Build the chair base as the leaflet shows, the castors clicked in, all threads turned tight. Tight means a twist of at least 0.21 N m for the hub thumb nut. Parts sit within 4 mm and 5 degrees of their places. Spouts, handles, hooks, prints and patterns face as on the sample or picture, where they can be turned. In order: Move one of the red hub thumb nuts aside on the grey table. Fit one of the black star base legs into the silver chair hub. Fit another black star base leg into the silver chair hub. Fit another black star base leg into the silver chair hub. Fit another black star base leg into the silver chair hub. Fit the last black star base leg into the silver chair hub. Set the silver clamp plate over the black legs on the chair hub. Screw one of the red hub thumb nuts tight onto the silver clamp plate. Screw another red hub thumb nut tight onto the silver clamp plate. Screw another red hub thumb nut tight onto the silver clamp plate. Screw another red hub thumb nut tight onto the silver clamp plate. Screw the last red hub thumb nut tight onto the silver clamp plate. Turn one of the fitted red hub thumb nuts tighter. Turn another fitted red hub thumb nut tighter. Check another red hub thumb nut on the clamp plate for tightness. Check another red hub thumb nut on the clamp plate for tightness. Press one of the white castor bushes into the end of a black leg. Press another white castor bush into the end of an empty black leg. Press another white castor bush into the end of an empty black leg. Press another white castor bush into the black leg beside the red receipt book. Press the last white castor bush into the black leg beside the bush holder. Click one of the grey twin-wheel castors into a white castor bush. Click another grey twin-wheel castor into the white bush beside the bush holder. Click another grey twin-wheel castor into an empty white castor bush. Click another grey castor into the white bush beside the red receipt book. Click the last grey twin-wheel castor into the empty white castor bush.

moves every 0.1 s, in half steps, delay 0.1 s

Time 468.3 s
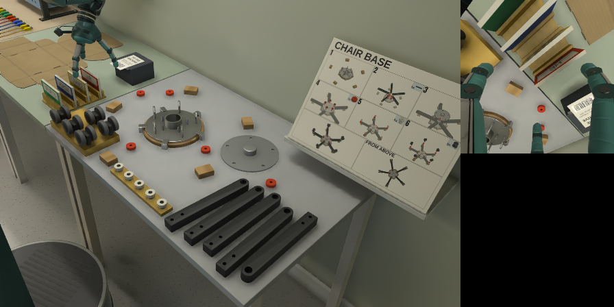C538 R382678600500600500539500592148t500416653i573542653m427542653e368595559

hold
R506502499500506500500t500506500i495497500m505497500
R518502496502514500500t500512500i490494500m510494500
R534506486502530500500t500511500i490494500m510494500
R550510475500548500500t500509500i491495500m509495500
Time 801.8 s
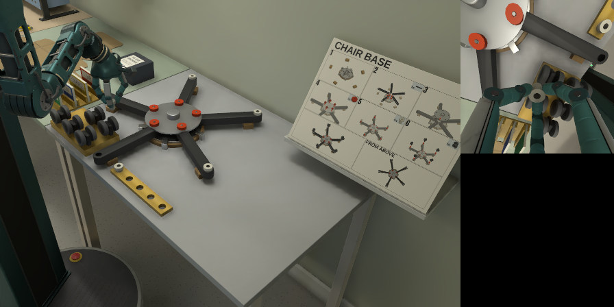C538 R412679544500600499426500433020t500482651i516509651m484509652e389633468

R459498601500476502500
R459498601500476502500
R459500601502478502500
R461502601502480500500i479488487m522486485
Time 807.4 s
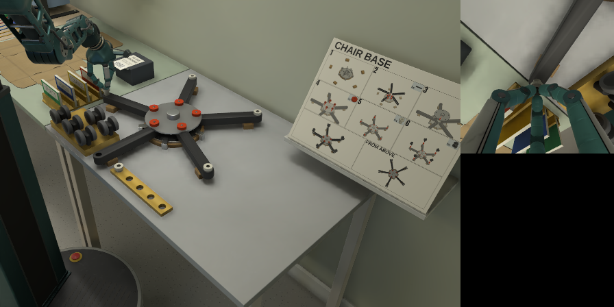C538 R396691588500600500453500412007t500489652i510506653m489506652e388620508

Rt500501500i499499500m502499500
Rt500504498i494496497m506497497
Rt500505497i493496496m506496496
Rt500499501i501501501m499500501
Ri502501501
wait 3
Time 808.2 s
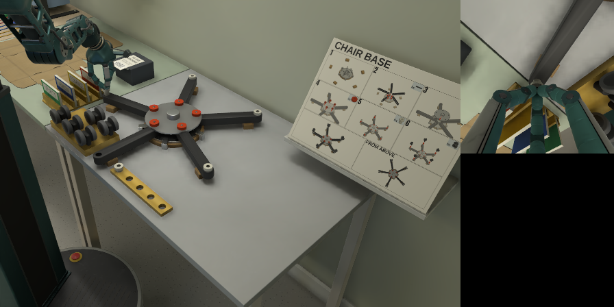C538 R396691588500600500453500412003t500490653i508505652m491505653e388620508

hold
R500504500
R502510498
R501518496
R500528492496500499500
R500534492
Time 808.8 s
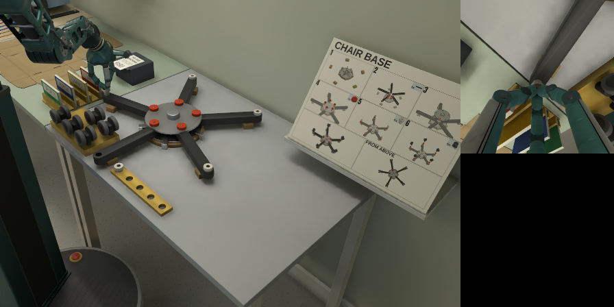C538 R396692588500600501453500412001t500491652i508504652m492505652e388619508

R500540490
R501544487i502501502
R501548485494502501500t500498501
R503548485i503502503m498501502
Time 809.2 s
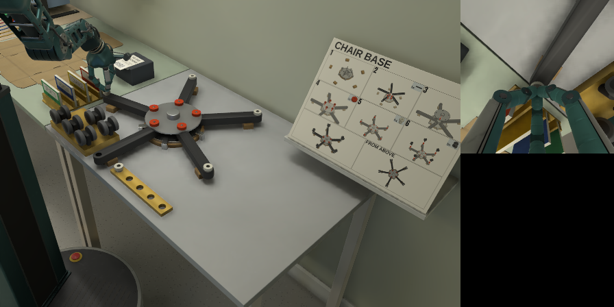C538 R396695588501600500453500412000t500492652i507504651m493504651e388618510

R500542484494500501500t500497502
R500538484
Ri504502503m497502503
Rt500496503
Rt500495503i505503503
hold
Rt500494503m496502503
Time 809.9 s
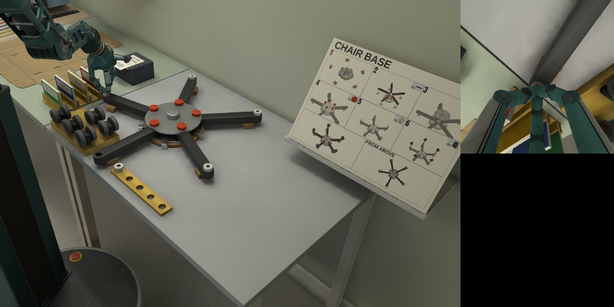C538 R396696588500600500453500412000t500492651i507504651m493504652e388617511

Ri506503504
R500540484
R500542482t500493504i506504504m495503504
R500544480i507504504
Rt500492504
Rm494503504
Ri507504505
Rt500491504i508504505
Rm493504504
hold
Ri509505505
Rt500491504m492505504
R500538482
R500530484m491505505
